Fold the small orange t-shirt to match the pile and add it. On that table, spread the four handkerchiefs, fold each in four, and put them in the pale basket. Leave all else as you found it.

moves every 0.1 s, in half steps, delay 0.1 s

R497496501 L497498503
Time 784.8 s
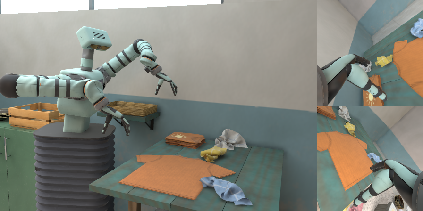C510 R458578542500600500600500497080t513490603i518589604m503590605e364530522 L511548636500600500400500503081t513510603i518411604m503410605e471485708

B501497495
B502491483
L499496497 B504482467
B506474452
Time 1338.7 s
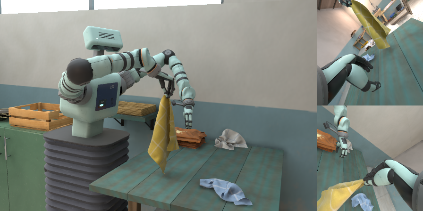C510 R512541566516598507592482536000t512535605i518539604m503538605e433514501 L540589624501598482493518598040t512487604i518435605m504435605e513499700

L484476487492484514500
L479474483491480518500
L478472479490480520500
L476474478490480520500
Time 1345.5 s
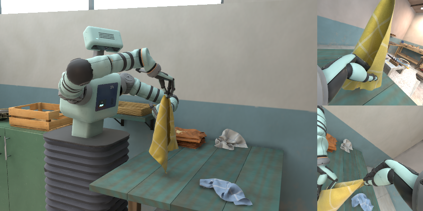C510 R512541566516598507592482536000t512535605i518539604m503538605e433514501 L500588575448549430420501560000t513466605i519459605m503458606e520566692

Lt505462475m502513492
hold
hold
hold
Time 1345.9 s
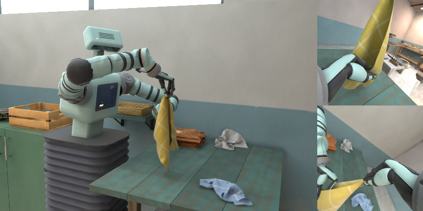C510 R511541566516598507592482536000t512535605i518539604m503538605e433514501 L500588575448549430420501560000t512463604i518459605m503462604e520566692

hold
hold
hold
hold
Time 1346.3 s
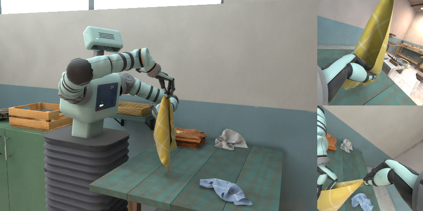C510 R512541566516598507592482536000t512535605i518539604m503538605e433514501 L500588575448549430420501560000t512463604i518459605m503462604e520566692

hold
hold
L502494505
L506490513
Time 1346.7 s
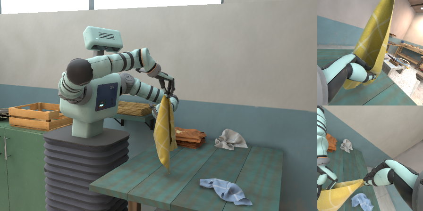C510 R512541566516598507592482536000t512535605i518539604m503538605e433514501 L500588575448549430420501560000t512463604i518459605m503462604e520566692

L511484521
L516480525
L515480527
L515480527
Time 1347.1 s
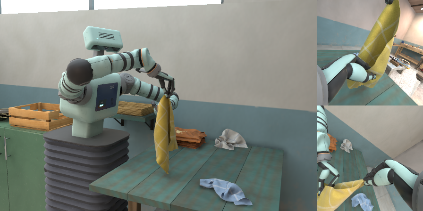C510 R512541566516598507592482536000t512535605i518539604m503538605e433514501 L504585579448549430420501560000t512463604i518459605m503462604e521561698

L517480528
L515482527
L511486521
L507488516
